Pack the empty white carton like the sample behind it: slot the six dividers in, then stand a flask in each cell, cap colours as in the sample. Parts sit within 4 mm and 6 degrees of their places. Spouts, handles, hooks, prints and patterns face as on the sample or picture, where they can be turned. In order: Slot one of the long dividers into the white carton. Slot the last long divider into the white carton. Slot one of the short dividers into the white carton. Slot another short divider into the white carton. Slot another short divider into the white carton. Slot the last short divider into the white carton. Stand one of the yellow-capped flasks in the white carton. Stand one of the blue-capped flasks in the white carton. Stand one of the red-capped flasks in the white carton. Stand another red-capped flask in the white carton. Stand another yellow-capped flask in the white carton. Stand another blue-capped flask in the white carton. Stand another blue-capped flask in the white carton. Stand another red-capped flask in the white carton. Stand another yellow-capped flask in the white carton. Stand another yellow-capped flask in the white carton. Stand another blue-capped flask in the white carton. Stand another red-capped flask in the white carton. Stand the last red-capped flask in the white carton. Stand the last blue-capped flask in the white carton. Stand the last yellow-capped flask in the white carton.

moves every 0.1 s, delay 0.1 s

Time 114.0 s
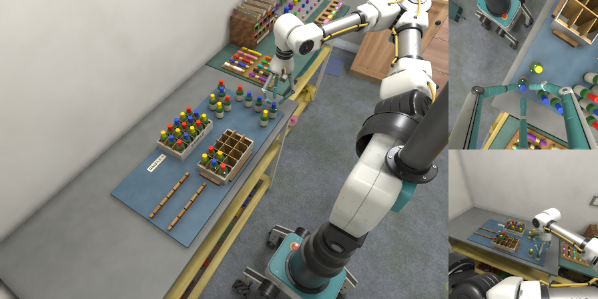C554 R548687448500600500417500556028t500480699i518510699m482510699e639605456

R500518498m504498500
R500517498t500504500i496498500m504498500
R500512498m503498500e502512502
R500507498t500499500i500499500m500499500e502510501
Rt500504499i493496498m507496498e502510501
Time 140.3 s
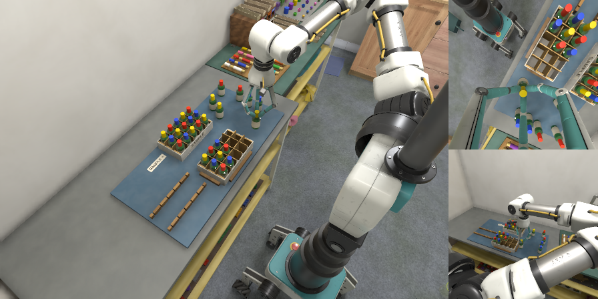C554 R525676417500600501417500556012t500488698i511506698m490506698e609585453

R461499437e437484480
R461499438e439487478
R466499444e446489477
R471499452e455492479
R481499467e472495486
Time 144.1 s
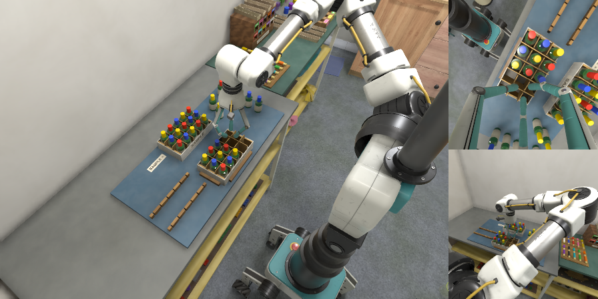C554 R502685407500600500417500556027t500480699i517510699m483510700e580583447

R482499573e510516511
R482500573e505516509
R483501571
R485504563
R488506553
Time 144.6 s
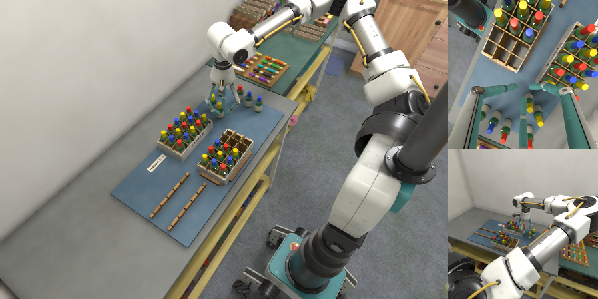C554 R496685434500600500417500556029t500479699i518510699m482511699e583589451

R492505535501500500500
hold
hold
hold
R500499499
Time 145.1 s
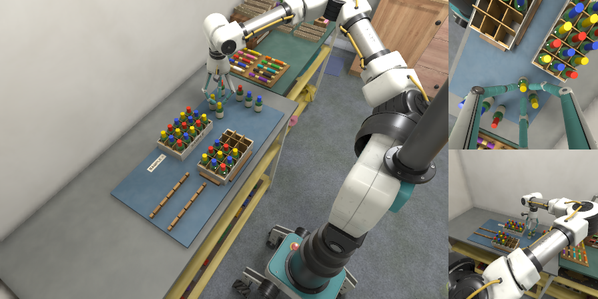C554 R493687449500600500417500556029t500479699i518510699m482511699e582593452

hold
R500500499t500501500i498499500m502499500
R500506498t500504500i496498500m504498500
R500513498
R500518498t500504500i496498500m504498500
R500517498t500504500i496498500m503498500
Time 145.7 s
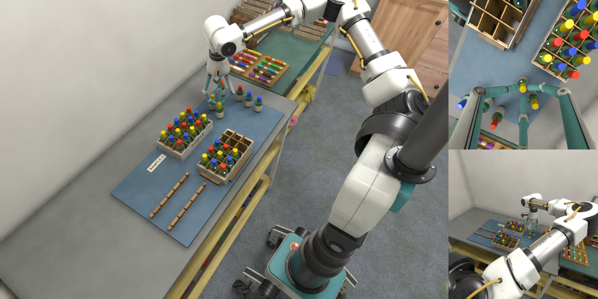C554 R493690449500600501417500556020t500483699i514508699m486508699e582594453

R500512498
R500507498500500500500i496498499m504498499e498502500
Rt500508498i489493496m511493496
Rt500514495i483489492m518489492
Ri483490493
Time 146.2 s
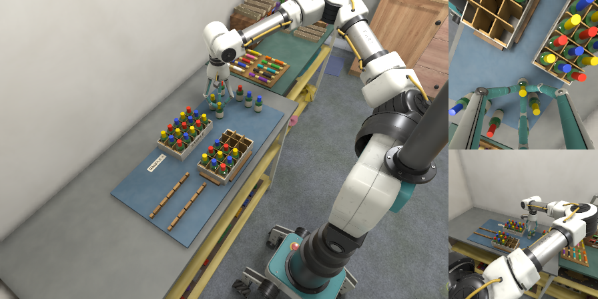C554 R492693449500600501417500556013t500487699i510506699m489507699e581595453

R501498499t500512496i485491494m515491494
R501485499t500511496i486491494
R501469496
R501454482m514491494
R503449464e504475491
R505458444e501474489
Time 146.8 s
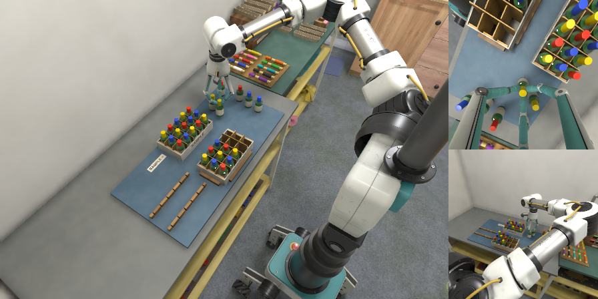C554 R493687448500600500417500556012t500487698i510506698m490506698e582593452

R507471431e497476488
R508484423e492479487
R508493420m515490494e488483487
R507497426e486486487
R506498436e486490489
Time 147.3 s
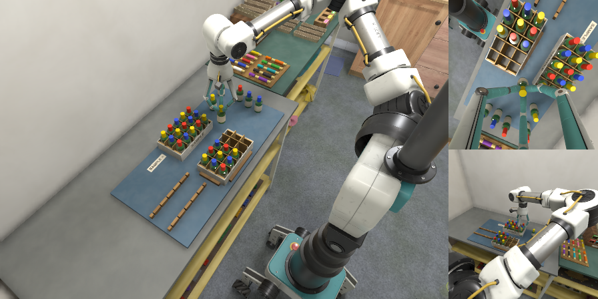C554 R495676424500600501417499556012t500487698i510506698m490506698e581583447

R505499456e490493492
Re495498497
R502499489
R501499496499500500500
hold
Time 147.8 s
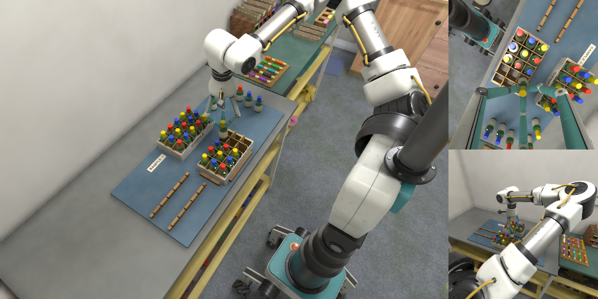C554 R496676408500600501417500556012t500487698i510506698m490506699e577580444

hold
R499500498
R499502498
R498506498
R499511499
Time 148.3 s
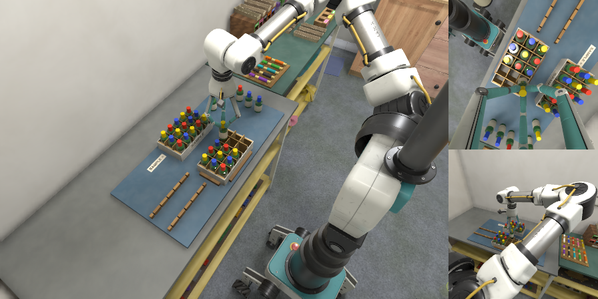C554 R496676408500600500417500556012t500487698i510506698m490506699e577580444

R500521499e493508501
R500530499
R500534498
R500533498
R500526498
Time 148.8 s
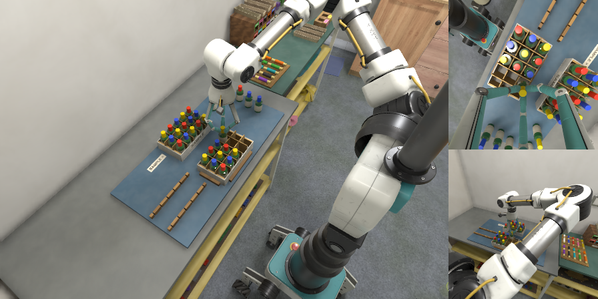C554 R496685408500600500417500556012t500487698i510506698m490506699e574583445

R501519498
hold
hold
R500501499
hold
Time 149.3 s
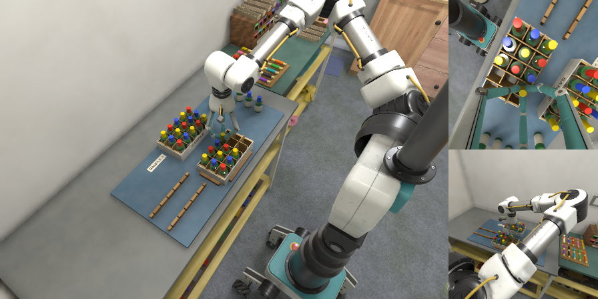C554 R496692407500600500417500556012t500487698i510506698m490506699e572587446

hold
R500499499t500506498i493495497m507495497
Rt500501500i500500501m500500501
Rt500499500i501501500m499501500
R500497499t500499500i501501500m499501500
R500491499t500498499i502501499m498501499
R502484501t500498500i502501500m498501500
R511479513t500495500i505503500m495503500
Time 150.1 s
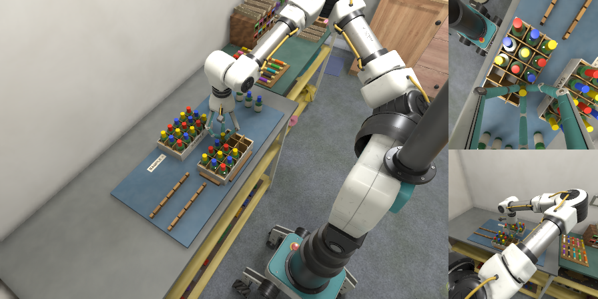C554 R496691408500600500417500556017t500484698i512507699m487508699e573587446

R522478527t500495501i505503501e536494512
R533483543m496502501e550499518
R541489553e558503520
R545494558i501501500
R546497560
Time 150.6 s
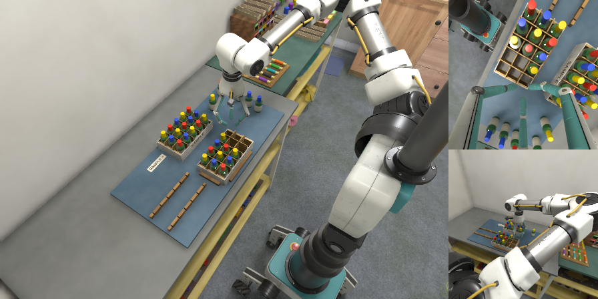C554 R505685420500600500417500556029t500479699i517510699m482511700e586585450

R547499560i501500500
R547500560e562518513
R547500561e560518509
R546500560
R541503553
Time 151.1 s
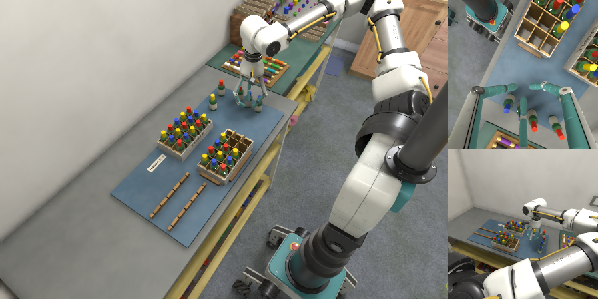C554 R523685444500600500417500556030t500479699i518510699m482511700e610591456

R535506544e541530506
R524506529e527526505
hold
R505500506
hold
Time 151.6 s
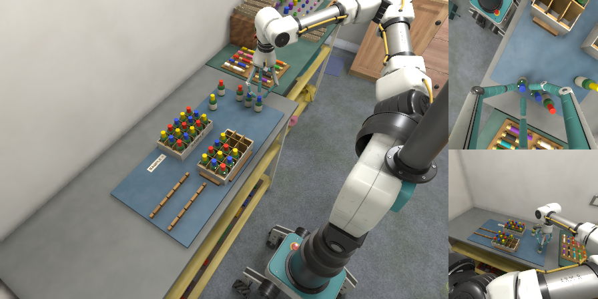C554 R534687458500600500417500556030t500479699i518510699m482511700e625600458

hold
hold
R500506498t500504500i496498500m505497500
R500513497
R501518497t500504500i496498500m505497500
R500517498t500504500i496498500m503498500
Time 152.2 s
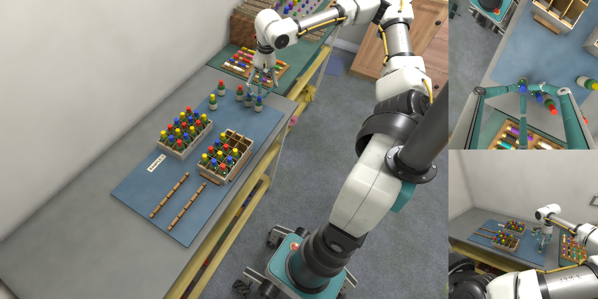C554 R534690458500600500417500556020t500483699i515508699m487508700e624601458

R501513498t500504500
Rt500504499i494497498m506496498
R500503498501500500500t500508497i489493496m513493495
Rt500510496i487492494m515492494
Rt500510496i486492494m515492494
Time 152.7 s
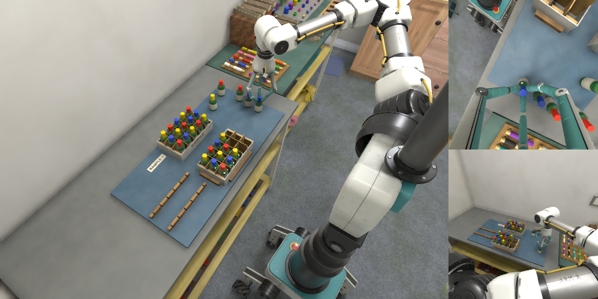C554 R534693458500600501417500556012t500487698i511506699m490506699e624602458

R500498499t500511497i485491494m516491494
R500485498t500512496i483490493m518490492
R499470496t500513496i482490493m519489492
R493456485m518490492e497481495
R486450471t500512496i483490493
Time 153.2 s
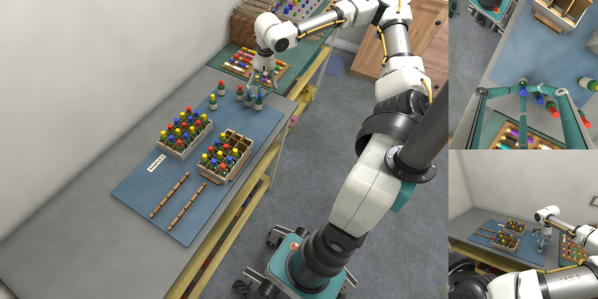C554 R534689457500600501417500556012t500487698i511506698m490505699e624602458

R477458454
R470470441t500511496i484491493m517491493
R466483434e456475493
R464492430e451477492
R463496429499500500500e449478490
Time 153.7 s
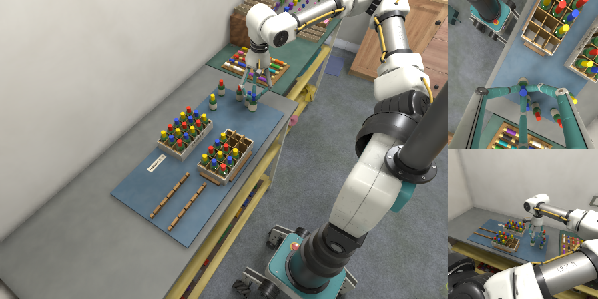C554 R524676440500600501417500556012t500487698i511506699m490506699e615592456

R463498429e445480487
R464499428e444483485
R465499429e444484482
R468499435e448487481
R473499445e456490482
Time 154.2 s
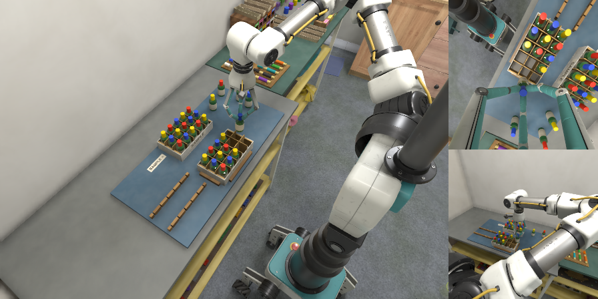C554 R510676414501600501417500556012t500487698i511506699m490506699e593583451

R481499462
hold
hold
hold
hold
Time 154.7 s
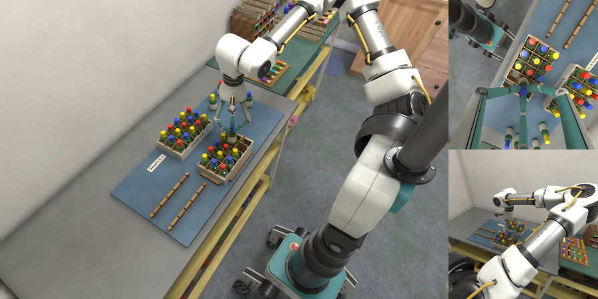C554 R504676402500600500417500556012t500487698i511506699m490506699e581580446

R500500499
R500501499
R500505499
R500511499
R500521499
